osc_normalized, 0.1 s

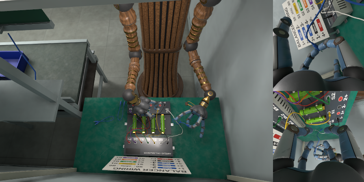R 578 -96 231, 12 48 -87, -53 77 35, 60, tips 0 -40 179, 40 0 179, 0 40 179, -40 0 179. L 693 178 225, 81 -55 -21, -41 -28 -87, 4, tips 0 13 161, 116 0 177, 0 -11 160, -116 0 177. Base. Camera 934 -63 1466, -39 -11 -92, -4 99 -10

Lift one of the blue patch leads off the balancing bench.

[0.000, 0.000, 0.000, 0.000, 0.000, 0.000, 0.39, 0.000, 0.000, 0.000, 0.000, 0.000, 0.000, 0.000, 0.000, 0.000, 0.000, 0.000, 0.000, 0.015, -0.003, 0.046, 0.047, -0.102, -0.012, 1.00, 0.000, 0.000, 0.000, 0.000, 0.000, 0.000, 0.000, 0.000, 0.000, 0.000, 0.000, 0.000, 0.000, 0.000, 0.000]
